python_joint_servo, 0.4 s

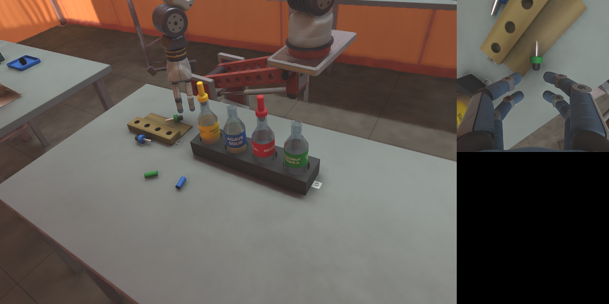R joints 107 32 109 3 34 112, 147 -527 69, 1 -8 -100, -76 65 -6, 34, tips 18 -25 147, 18 25 147, -18 25 147, -18 -25 147. Torso joints 372. Base. Camera 826 -1050 582, -53 53 -66, 77 62 -13
arm.servo_j([1.859, 0.566, 1.899, 0.053, 0.600, 1.951])
arm.gripper.move(0.034)
arm.move_thumb(0.018, -0.025, 0.147)
arm.move_index(0.018, 0.025, 0.147)
arm.move_middle(-0.018, 0.025, 0.147)
arm.move_ring(-0.018, -0.025, 0.147)
torso.move(0.372)
base.move(0.000, 0.000, 0.000)

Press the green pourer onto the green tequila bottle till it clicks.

arm.servo_j([1.869, 0.644, 1.775, -0.007, 0.719, 1.994])
arm.move_index(0.018, 0.026, 0.147)
